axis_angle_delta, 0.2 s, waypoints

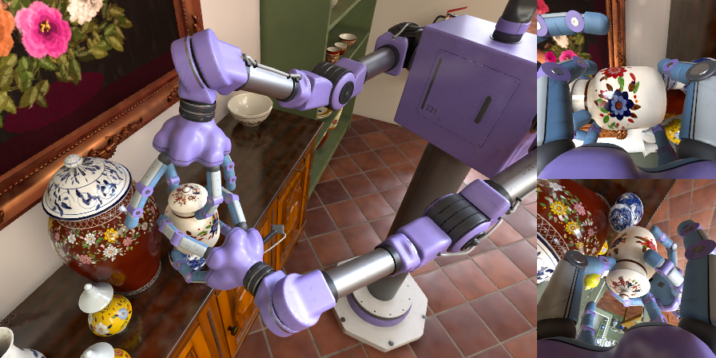R 842 -94 1232, 30 7 -95, -23 97 0, 60, tips 0 -39 178, 116 0 177, 0 40 178, -116 0 177. L 842 -90 1162, 24 -97 -5, -70 -14 -70, 141, tips 0 82 179, 78 0 179, 0 -78 179, -78 0 179. Camera 941 350 1701, -40 -60 -69, -84 55 0

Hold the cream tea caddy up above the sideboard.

right position: 0.0 0.0 0.2; gripper: 4.5; thumb: 0.0 2.7 -1.3; index: 0.0 0.0 0.0; middle: -0.2 -4.2 -2.4; ring: 0.0 0.0 0.0
left position: 0.0 0.0 0.0; gripper: 13.3; thumb: 0.0 -0.4 0.0; index: -0.5 0.0 0.0; middle: 0.0 0.5 0.0; ring: 0.5 0.0 0.0
